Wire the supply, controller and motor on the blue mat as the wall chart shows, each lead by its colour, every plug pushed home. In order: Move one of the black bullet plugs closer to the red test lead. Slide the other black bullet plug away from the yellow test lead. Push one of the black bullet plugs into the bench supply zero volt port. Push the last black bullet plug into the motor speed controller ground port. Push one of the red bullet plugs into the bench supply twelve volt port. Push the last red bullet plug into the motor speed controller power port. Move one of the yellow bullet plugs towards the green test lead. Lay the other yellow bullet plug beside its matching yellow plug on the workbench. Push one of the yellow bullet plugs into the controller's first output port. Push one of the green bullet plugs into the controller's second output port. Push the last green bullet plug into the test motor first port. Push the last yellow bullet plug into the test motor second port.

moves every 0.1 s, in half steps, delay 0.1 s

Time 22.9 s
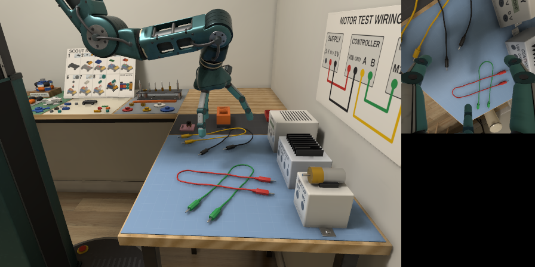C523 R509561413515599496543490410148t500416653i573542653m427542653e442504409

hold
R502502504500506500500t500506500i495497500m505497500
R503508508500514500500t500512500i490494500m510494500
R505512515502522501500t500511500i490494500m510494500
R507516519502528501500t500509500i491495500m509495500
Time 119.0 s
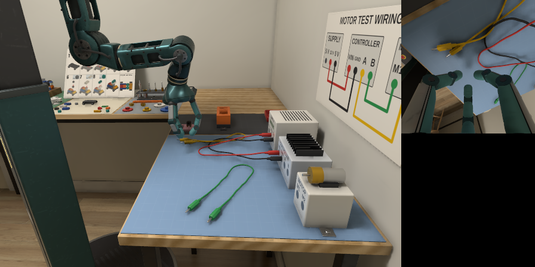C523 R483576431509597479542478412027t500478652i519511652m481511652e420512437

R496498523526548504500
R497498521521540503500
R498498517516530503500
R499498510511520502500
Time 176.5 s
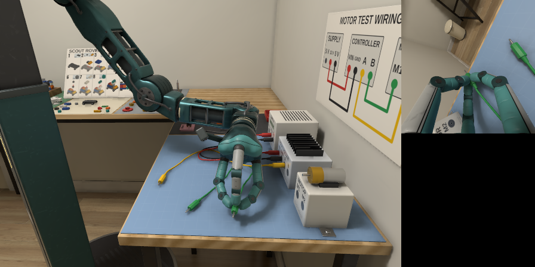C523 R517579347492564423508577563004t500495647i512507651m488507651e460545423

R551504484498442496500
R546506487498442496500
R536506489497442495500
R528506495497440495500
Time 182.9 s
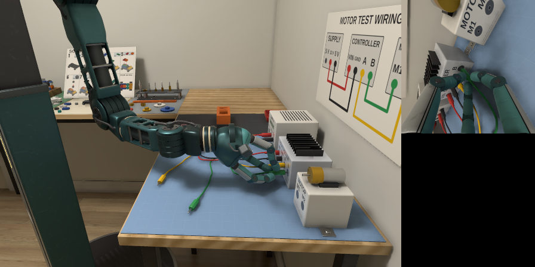C523 R537581378581559502441580514010t500487653i512507653m488507653e432556424

Rt500507497m507496496
Rt500507497i492495496m508496496
Rt500507497i491495495m509495495
Rt500508496i490494494m510494494
Rm509495495
R503498500t500506497i491495495m508495496
R506496500i492495496m507496496
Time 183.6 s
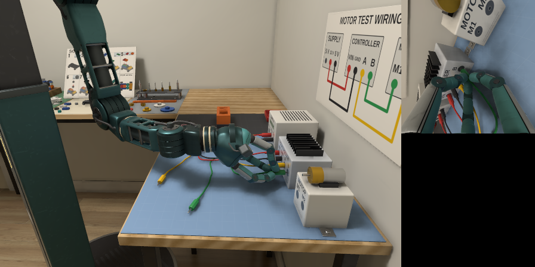C523 R538581378581559502441580514004t500490652i510506652m491505652e432556423

R511494499
R515494497t500505498i493496497m506496497
R520496499500500500500
R523496498
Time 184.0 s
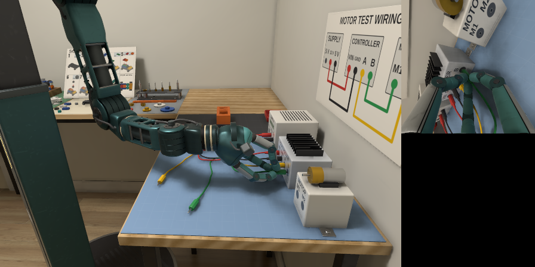C523 R538580378580560502441579514004t500491652i510506652m491505652e433556423

R523496498
R520496499i493496496
hold
hold
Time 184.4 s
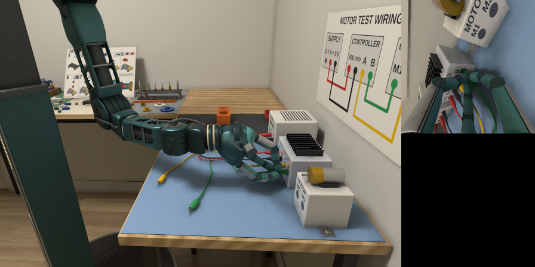C523 R539580378580560502440579514004t500492652i510506652m490506652e434556422

R514498499
R508498499
R504500501
R502502501
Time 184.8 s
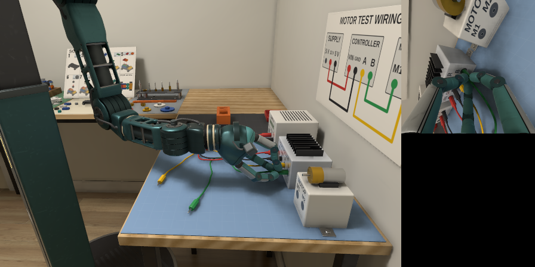C523 R539580378580560502441579514004t500491652i510506652m490506652e433556423

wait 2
R502500501t500503499i495497498m505497498
R500500500t500501499i498499499m502499499
R499500502t500499500i501500500m499500500
R496498502t500499500i501501500m499501500
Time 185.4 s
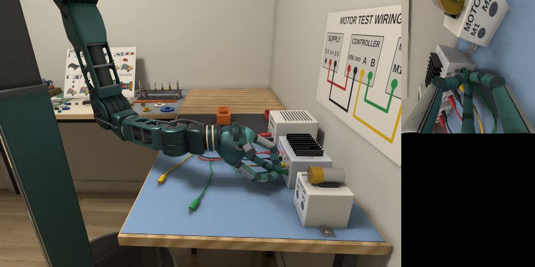C523 R539580378580559502441580514005t500491652i511506652m490506652e433556423

R487488502t500498500i502501500m498501500
R479476500t500501500i499500500m500500499
R475464492498506496500t500497500i502501500m497502500
R476458479497516492500t500492500i505503500m494503500
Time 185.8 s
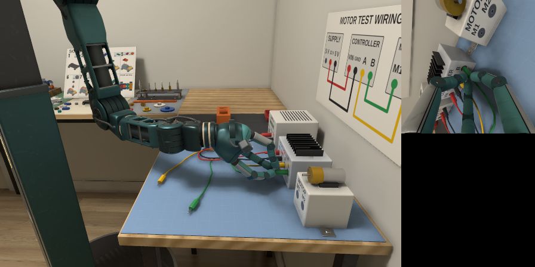C523 R537578378580559502441580514008t500489652i512507652m489506652e431556424

R481470457495530490500t500491500i505503500
R487484436496544489500
R493506428498552493500
R501522432501556498500
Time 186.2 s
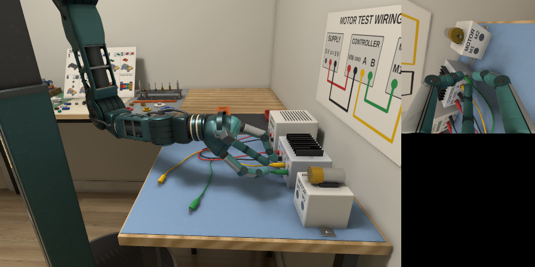C523 R532571369583553483451584523021t500481652i516510652m484509652e427557427

R503528442503556505500
R502526454506556508500
R501516469506556508500
R497508479508556509500
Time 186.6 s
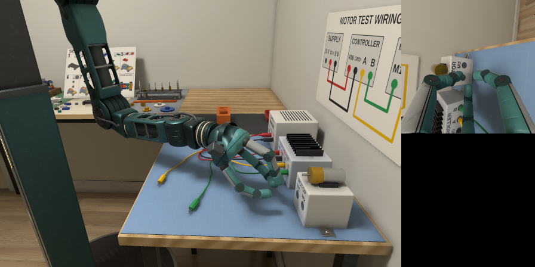C523 R532576355568556453463582544022t500481652i517510653m483510652e432557427

R493502486509556511500
R488498492509556511500
R481496497508556509500
R475496502508556509500
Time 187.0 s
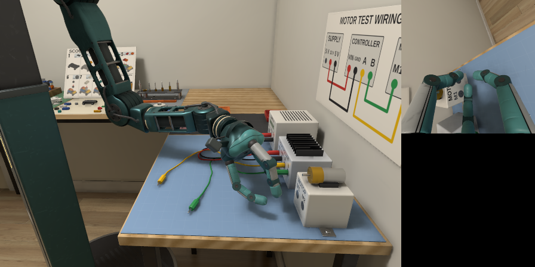C523 R529577351536564432482576562022t500481652i517510653m483510652e446553426

R468494507505558510500
R462494510503558508500
R460492513501556508500
R457490516496556507500
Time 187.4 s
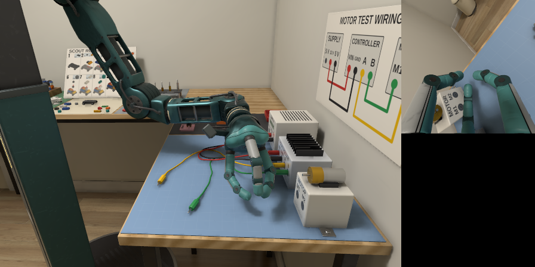C523 R521576352502568426506573568022t500481652i517510653m483510652e460546425

R453488518495556506500
R453488518495554506500
R457486516495548506500
R461486514495540506500
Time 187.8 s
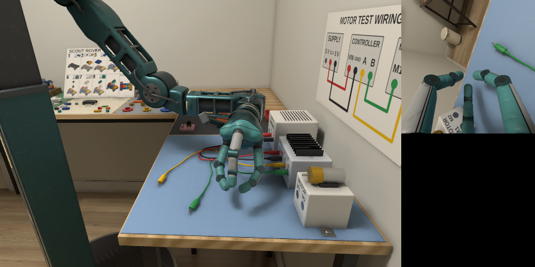C523 R512574356473565429526576559022t500481652i517510653m483510652e469539424

R468490509498532506500
R478492507499522504500
R489496504499512502500
hold
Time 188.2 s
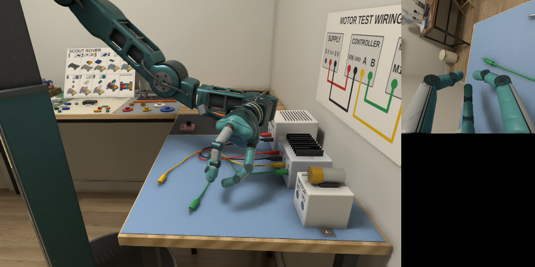C523 R504571359453561436536579549022t500481652i517510653m483510652e476532421

hold
hold
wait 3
R492504501500494500500
R482510503500488500500
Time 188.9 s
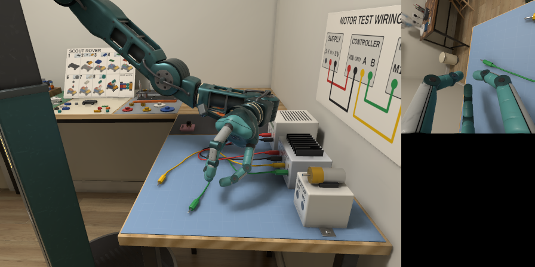C523 R504571359453561436537579549022t500481652i517510653m483510652e477532421

R471516506501482498500
R464522505501478498500
R458532506500476500500
R461540506499478502500
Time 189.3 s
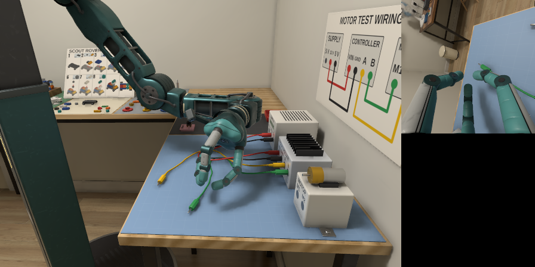C523 R498576360463562431530578555022t500481652i517510653m483510652e458547426

R473544503499486502500
R486542501500494500500
R494532500
R497520500t500502500i497499500m502499500
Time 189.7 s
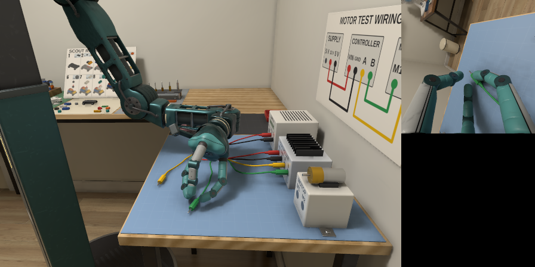C523 R493585360469562428524579557022t500481652i517510653m483510652e452551428

R500512500t500504500i496497500m504498500
R500508500
Rt500504500i496498500m504498500
R500504500t500504500i496498500m504498500
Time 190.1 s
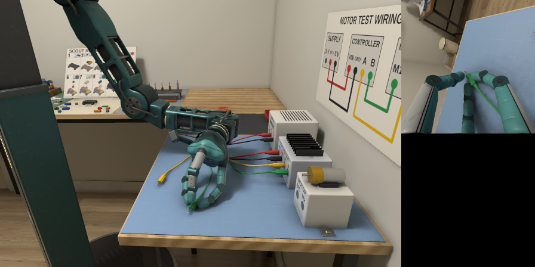C523 R492587360469562428524579557015t500484652i513508652m486508652e452550428

Rt500504500i500500499m499500500
R500506500t500501499i496498498m504498498
Rt500503497i492495495m508496495
R500506500t500504497i490494495m510494495
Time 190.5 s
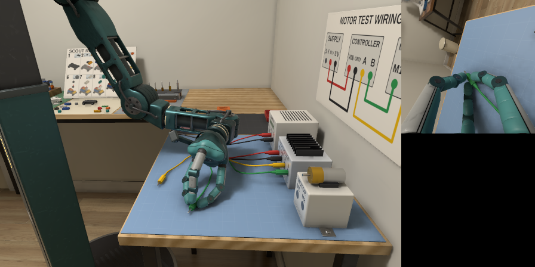C523 R493587360469562427524579557011t500488651i513507652m487507652e452550428

hold
hold
hold
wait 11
R500490500t500502499i489494494m511494494
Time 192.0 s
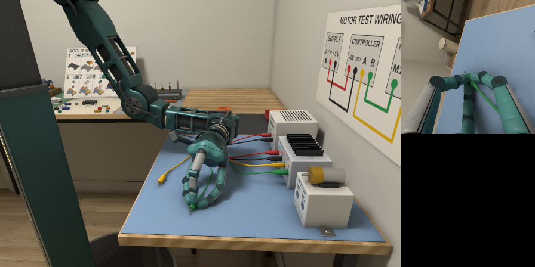C523 R493587360469562427524579557007t500492649i512507652m488507652e453550428

R501478498500498500500t500504498i485492492m514492492
R512470492501486498500t500504498i485491491m515492491
R523472488503470500500
R534476485501458498500
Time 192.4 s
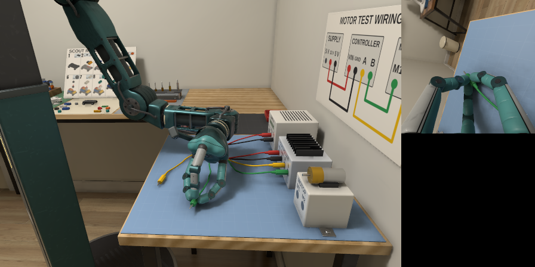C523 R495583359475563426520578559004t500495647i511506652m488507651e448552429

R544484480501450498500
R551492478501444498500
R557500478500440497500
R554504478498440496500
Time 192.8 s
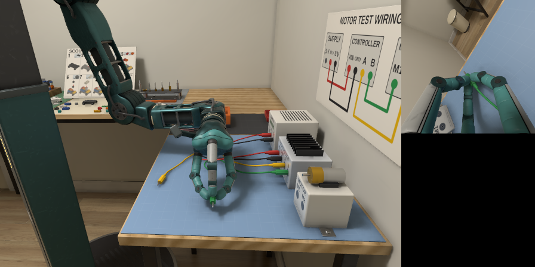C523 R506580355505564423497577564004t500496647i511506652m488507651e438556430

R552504479497440495500
R548504484495440496500
R544504485494440498500
R539502492494440498500
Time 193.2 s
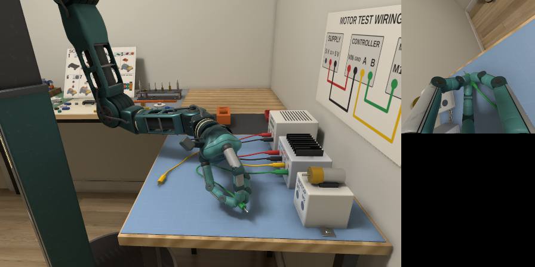C523 R516580351535562430475578557004t500496647i511506652m488507651e432557430

R534504498494442498500
R523504501497458497500
R511498502498474499500
R509494502498482499500
